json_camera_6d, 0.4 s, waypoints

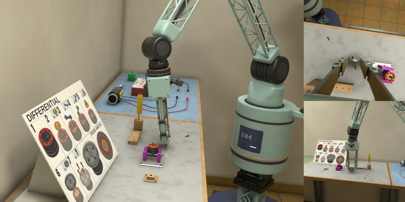R 50 132 1489, 10 96 26, -10 27 -96, 50. Base. Camera 584, 7 -96 -28
{"arm": {"position": [0.050, 0.132, 1.489], "rotation": [0.990, -0.069, -0.120, -0.098, 0.268, -0.959], "gripper": 0.050}, "base": [0.000, 0.000, 0.000]}

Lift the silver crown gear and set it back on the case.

{"arm": {"position": [0.057, 0.121, 1.486], "rotation": [0.977, 0.211, -0.033, -0.091, 0.268, -0.959], "gripper": 0.041}, "base": [0.000, 0.000, 0.000]}
